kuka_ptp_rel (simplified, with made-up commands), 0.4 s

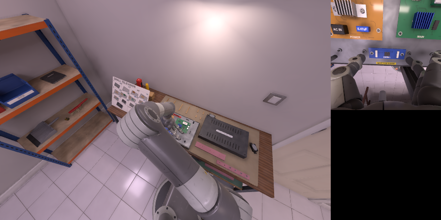R joints -86 55 -47 109 45 52 82, 398 385 919, 0 -1 -100, -2 -100 1, 113, tips 0 -70 176, 30 123 159, 0 67 178, -30 124 157. Torso joints 880. Base. Head 28 52. Camera 7 193 1743, 54 29 -79, 47 -88 0

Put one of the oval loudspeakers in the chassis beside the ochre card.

PTP_REL {A1 0.39, A2 -2.83, A3 -1.52, A4 2.19, A5 -2.08, A6 0.53, A7 -1.38}
GRIP(113.6)
